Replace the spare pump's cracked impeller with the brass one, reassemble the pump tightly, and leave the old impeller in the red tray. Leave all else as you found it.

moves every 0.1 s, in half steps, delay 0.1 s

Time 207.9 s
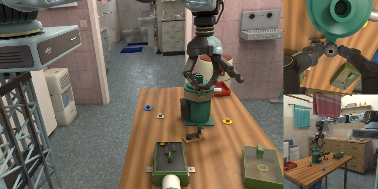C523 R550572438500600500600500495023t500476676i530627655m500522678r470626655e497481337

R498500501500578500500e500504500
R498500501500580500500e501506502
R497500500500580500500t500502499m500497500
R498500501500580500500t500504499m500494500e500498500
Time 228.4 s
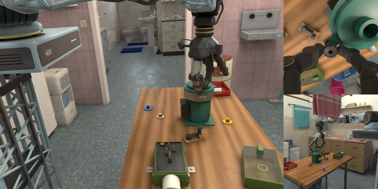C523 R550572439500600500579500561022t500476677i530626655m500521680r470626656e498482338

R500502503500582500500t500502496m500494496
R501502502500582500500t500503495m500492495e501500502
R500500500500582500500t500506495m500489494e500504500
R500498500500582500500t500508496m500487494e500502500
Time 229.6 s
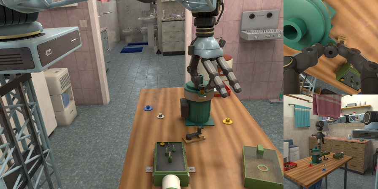C523 R550573439500600500535500406023t500476677i530626655m500522680r470626656e498481338

R500502500500582500500t500507500m500484496e500500500
R500504500500576500500t500507498m500481493
R500504500500548500500t500508496m500482493e500500500
Rt500508493m500484493
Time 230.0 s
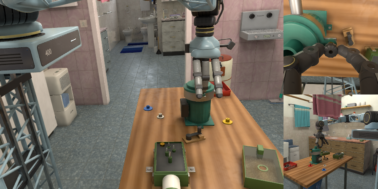C523 R550572438500600500487500401022t500476678i530626655m500521681r470626656e498480338

Rt500509491
R498502501500500500500t500510490m500485493
Rt500512492m500485493
Rt500513495m500484493
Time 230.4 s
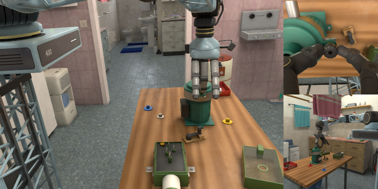C523 R550573438500600500483500401022t500476672i530626655m500521678r470626656e498481338

Rt500505501m500498500
R498498501500498500500t500501500m500499500
Rt500499500m500499501
R500500500t500499499m500499500
R500500500500496500500t500499499m500499499
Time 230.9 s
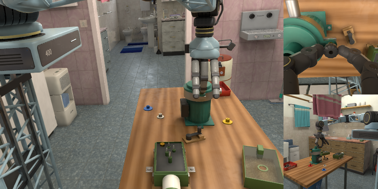C523 R550573439500600500484500401024t500475674i530626655m500523679r470626656e498481338

R500500500500484500500t500498499m500500499
R500500500500468500500t500496500m500502499e500504500
R500498500500446500500m500503499
R500498500501428502500t500498500m500503500e499502498
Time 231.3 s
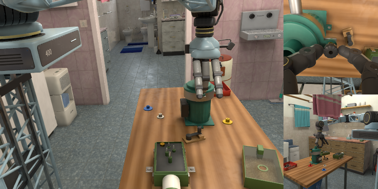C523 R550573439500600500502500400029t500473673i530626655m500524679r470626656e498480338

R500498500500420500500t500499500e499504498
R499498498500420500500t500498501i500499501m500504500r500499501e499506498
R499496498500420500500t500498502m500503500e499502498
R500498500500420500500
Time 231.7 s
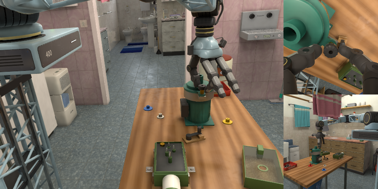C523 R550572438500600500557500418034t500471673i530626656m500528678r470626656e498481338

R500500500500420500500t500499502e500500500
R500500500500420500500e498510494
R499500498501420502500
R500500497500422500500e499498498
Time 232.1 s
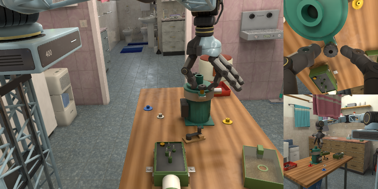C523 R550572439500600500594500465037t500469676i530625656m500529678r470625657e498481338

R500500500500422500500e500504500
R500500500500420500500e500502500
R499500498500420500500e500502500
R499500498500420500500e500504500
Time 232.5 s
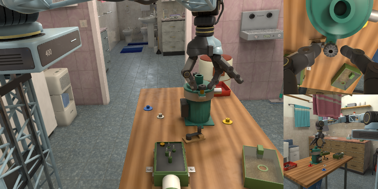C523 R550572438500600500597500524037t500469676i530625656m500529678r470625657e497482338

R500500500500420500500
R500502500500420500500e500500500
R500502500500420500500e500504500
R499502498500420500500e500506500
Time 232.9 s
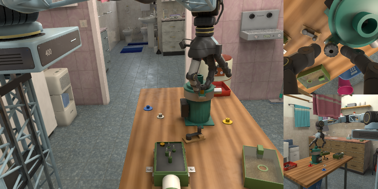C523 R550573438500600500571500570037t500469676i530625656m500529678r470625657e497482338

R500500497500420500500e500504500
R500500500500426500500
R500502500500454500500
Re500502500
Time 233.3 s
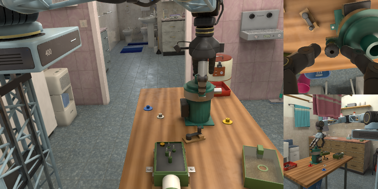C523 R550573438500600500521500598037t500469676i530625656m500529678r470625657e497482337

hold
hold
R500498500500500500500t500510500i500501499m500490500r500501499
hold
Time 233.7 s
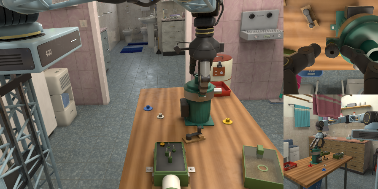C523 R550573438500600500514500599036t500469676i530625656m500529678r470625657e497482337

R500500500m500488499
Rm500488498
Rt500505500m500484496
Rt500507499m500480494
Rt500509499m500478493
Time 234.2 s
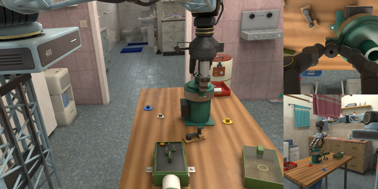C523 R550573438500600500514500599023t500477677i530626655m500522680r470626656e497482337

Rt500512497m500476490
Rt500514496
Rt500515494
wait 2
R500502500500530500500e500502500
R500502500500554500500
R500500500500540500500e501502502
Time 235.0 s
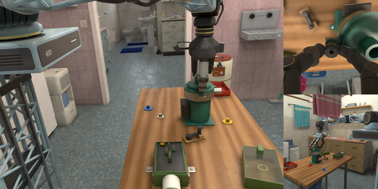C523 R550573438500600500528500596021t500478677i530626655m500522679r470626656e497483337

hold
R499502498500502500500
hold
R500500500500506500500
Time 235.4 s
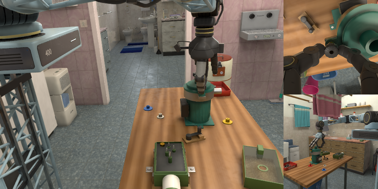C523 R550573438500600500539500592021t500478676i530626655m500523679r470626656e497483337

R500500500500532500500e500498500
R500500500500562500500e500500500
R500500500498576501500e503498503
R500502500498578501500e503498503
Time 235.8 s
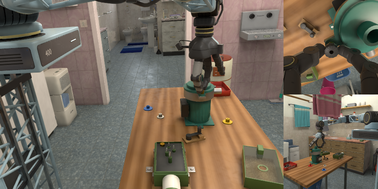C523 R550573438500600500565500576021t500478676i530626655m500522679r470626656e497483337

R500502500500578500500e500500500
R500500500500580500500e500500500
R500500500500580500500e500498500
R500502500500578500500e500500500
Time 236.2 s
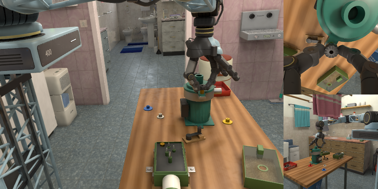C523 R550573438500600500598500520021t500478677i530626655m500522679r470626656e497482337

R500502500500578500500e501504502
R500500500500574500500
R498500501500546500500t500502499m500495498
R500500500500518500500t500504498m500492497
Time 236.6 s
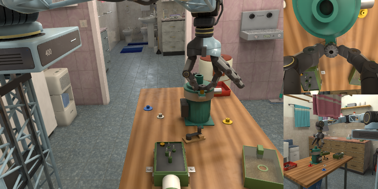C523 R550573438500600500596500473022t500477677i530626655m500522679r470626656e497482337

Rt500506498m500488496e501506502
Rt500508497m500483494
Rt500511497m500480493
Rt500509497m500484494
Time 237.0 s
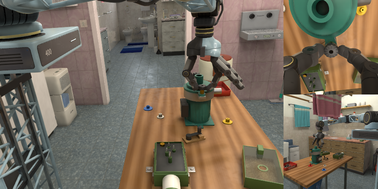C523 R550573438500600500595500470023t500476676i530626655m500522679r470626656e497482337

Rt500503499m500495498
R498500501500498500500t500499500m500501500
R498500501500500500500m500501500
Rt500499500m500501500
R503500500t500499500m500501500
Rt500496500m500503500
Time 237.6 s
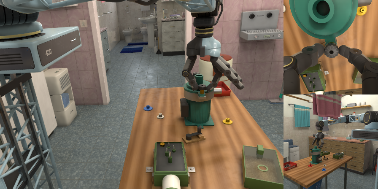C523 R550573439500600500596500470027t500475677i530626655m500525679r470626656e497482338

Rt500492499m500505499
Rt500491499i500499501m500505499r500499501
Rt500495499m500503499
Rt500499500
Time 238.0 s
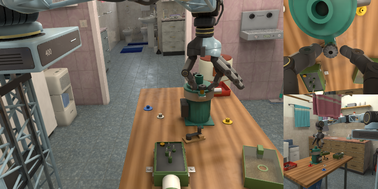C523 R550573439500600500596500470038t500468676i530626656m500529678r470626656e498482338

Rt500503500i500499501m500497500
Rt500506500m500494500
Rt500509500m500490500
Rt500511500m500494500
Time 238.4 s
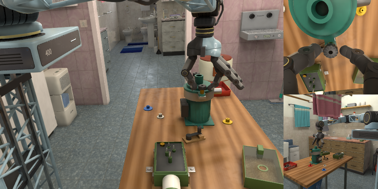C523 R550573439500600500596500470030t500472676i530625657m500525678r470625657e498482338

R502498499t500505500m500495500
Rt500506498i500499501m500488496r500499501
R502500499t500522490i500494505m500464483r500495505
Rt500537480i500493506m500447465r500493506
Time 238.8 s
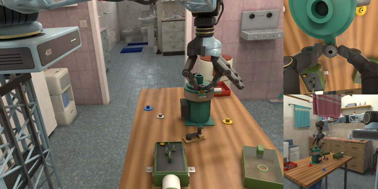C523 R550573438500600500596500470024t500475676i530624657m500522678r470625657e497482338

R500500500500504500500t500541476i500492506m500443459r500492507
R500498500500520500500t500541476i500492506m500443459r500490508e500502500
R500498500500536500500t500541477i500492506r500493505
R500498500500544500500i500492505r500494504e500500500
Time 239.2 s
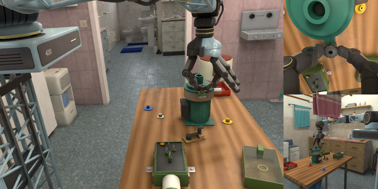C523 R550573438500600500591500458020t500477675i530614666m500520677r470613667e497482338

R500498500500542500500i500492505r500496503
R500498500500528500500i500492505r500495503
Ri500492505r500495503
Ri500492505r500498501
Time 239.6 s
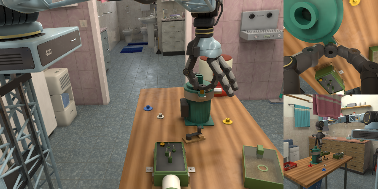C523 R550573438501600500580499441020t500477675i530604672m500520677r470606671e497481338

Ri500492504r500497501
Rr500497502
Rr500496502
R502496499i500497501r500495502
Rr500498501
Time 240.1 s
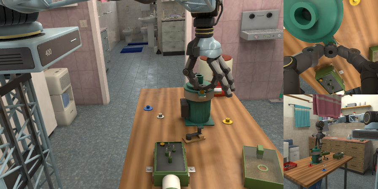C523 R550573438501600500581499441020t500477675i530596676m500520677r470602673e497481338

Rr500497501
Rr500496502
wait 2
R500496500501522502500e500504500
R500496500501540502500
R502496499500548500500e499498498
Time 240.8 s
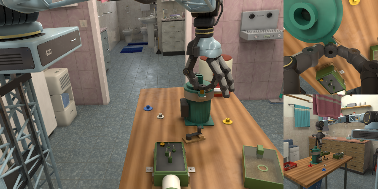C523 R550573438500600500575500434020t500477675i530594676m500520677r470596676e497482337

R500496500500544500500
R502496499500528500500
R502496499500512500500
hold
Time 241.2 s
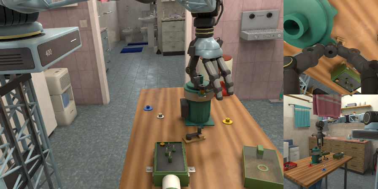C523 R550573438500600500557500418020t500477675i530594676m500520677r470596676e497481338

hold
Rt500522491m500467484r500499500
Rt500501500m500499500r500499500
Rt500499500m500500501r500501500
Rm500501500r500501500
R500498500t500500499
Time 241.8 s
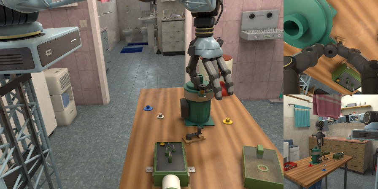C523 R550573438500600500556500417024t500474676i530594676m500522679r470596676e497481338

Rt500500499m500500499
Rt500497499i500502499m500504499r500502499
R500492500t500491500i500515492m500510500r500514492e500504500
R500462500t500486500i500517491m500513500r500521487e497484500
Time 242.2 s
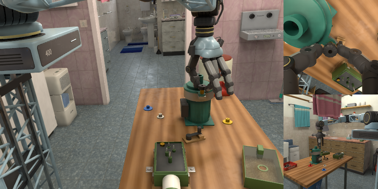C523 R550572438500600500556500417028t500473675i530595676m500524678r470597676e497481338

R493428501t500486500i500517490m500513500r500520487e492462497
R466406503t500489500i500515490m500510500r500514489e481448487
R440404504t500495500i500513490r500509492e473442484
R433416505i500510492r500506495e472448482
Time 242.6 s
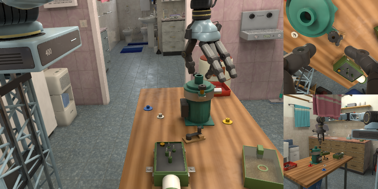C523 R545556439501600500556500417056t500459675i530616664m500538678r470619662e495474336

R439434505500500503500i500506495e477458488
R463464503r500502498
R486490502
R498500501
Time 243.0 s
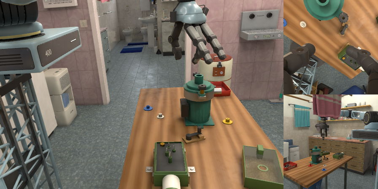C523 R535545439501600500556500417059t500458675i530624657m500540678r470624658e490465333

hold
R500500500r500501500
hold
hold
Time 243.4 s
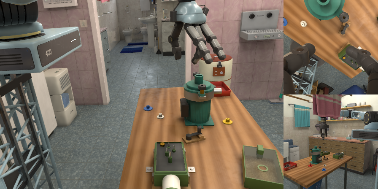C523 R535545439500600500556500417059t500458675i530625657m500540678r470625656e490465333

hold
hold
hold
hold
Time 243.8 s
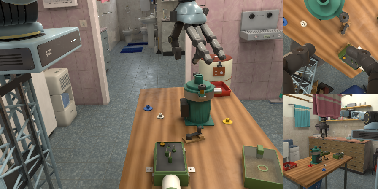C523 R535545439500600500556500417059t500458675i530625657m500540678r470625657e490465333

hold
hold
hold
hold
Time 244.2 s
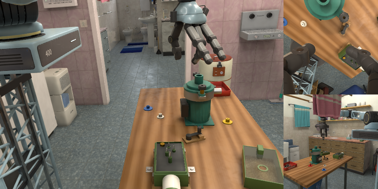C523 R535545439500600500556500417059t500458675i530625657m500540678r470625657e490465333

done
